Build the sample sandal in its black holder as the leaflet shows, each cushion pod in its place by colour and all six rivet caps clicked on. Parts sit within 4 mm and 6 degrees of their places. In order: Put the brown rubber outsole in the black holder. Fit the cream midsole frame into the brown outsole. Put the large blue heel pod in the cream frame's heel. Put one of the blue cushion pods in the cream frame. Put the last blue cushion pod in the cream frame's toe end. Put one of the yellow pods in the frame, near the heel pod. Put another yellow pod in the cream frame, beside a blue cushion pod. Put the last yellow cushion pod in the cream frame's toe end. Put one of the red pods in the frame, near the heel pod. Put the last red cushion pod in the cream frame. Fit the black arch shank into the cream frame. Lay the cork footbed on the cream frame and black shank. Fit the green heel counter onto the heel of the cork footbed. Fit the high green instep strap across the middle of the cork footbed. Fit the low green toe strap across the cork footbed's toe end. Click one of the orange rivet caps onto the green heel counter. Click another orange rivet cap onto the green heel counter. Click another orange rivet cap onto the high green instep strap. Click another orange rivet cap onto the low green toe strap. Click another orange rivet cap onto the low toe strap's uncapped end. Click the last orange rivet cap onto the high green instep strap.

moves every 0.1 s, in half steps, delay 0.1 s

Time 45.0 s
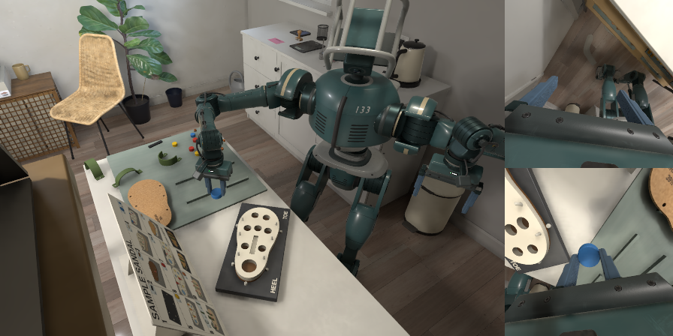C539 R468693449500600500403500522038e455650519 L621659406500600500417500556110e689634419

R542500404498498500500
R542500404498496500500
R542502404
R544504404e541494408
R542506404498498502500e547488411
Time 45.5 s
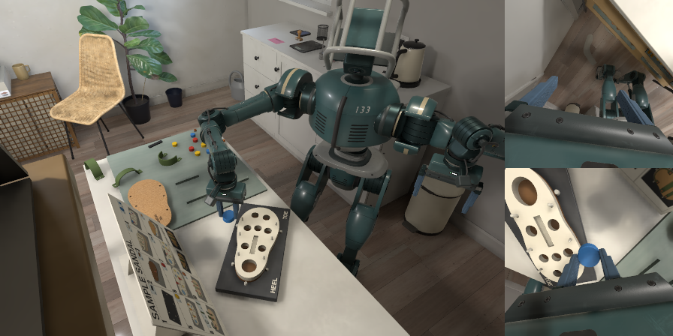C539 R480693422500600501402500520038e464650491 L621659406500600500417500556110e689634419

R542508404
R541514406500498500500
R538520411
R532526423498498500500
R522530447
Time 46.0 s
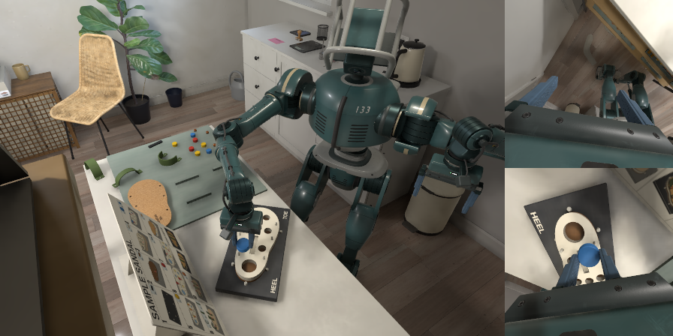C539 R491697397500600501402500519038e482649469 L621659406500600500417500556110e689634419

R512530470
R502520486
hold
hold
hold
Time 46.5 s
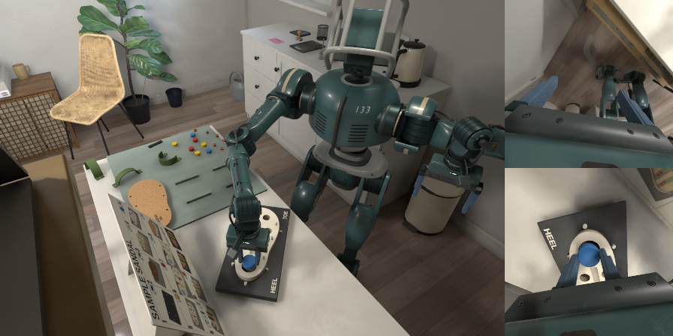C539 R494702391500600500402500518038e487650466 L621659406500600500417500556110e689634419

R500502500
R500506502
R498510502
R498510500
R500510500
R500510500
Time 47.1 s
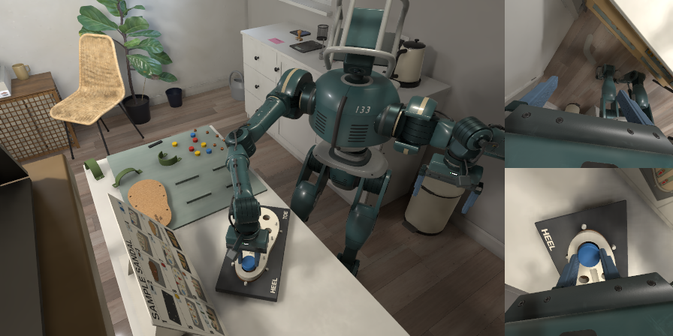C539 R493704391500600500402500518038e487651466 L621659406500600500417500556110e689634419

R500510500
R500508500
R500508500
R500510500
R500508500
